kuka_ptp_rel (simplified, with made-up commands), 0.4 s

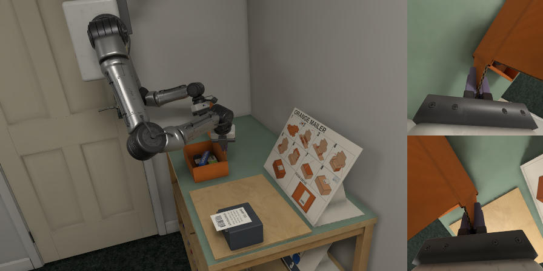R joints 5 37 -29 105 49 -74 -39, 406 -229 162, 13 35 -93, 93 -36 -1, 2. L joints 4 9 -29 103 24 -85 -35, 401 59 162, 14 -34 -93, -92 -39 1, 2. Torso joints 672. Base. Camera 106 -1311 727, 18 89 -41, 97 -24 -10

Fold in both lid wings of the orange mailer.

R: PTP_REL {A1 -6.68, A2 -3.61, A3 4.66, A4 5.23, A5 -11.13, A6 1.42, A7 16.39}
R: GRIP(0.0)
L: PTP_REL {A1 -5.68, A2 -4.13, A3 1.56, A4 3.57, A5 -11.83, A6 2.95, A7 13.62}
L: GRIP(0.0)
SET_torso({t1 -0.9})
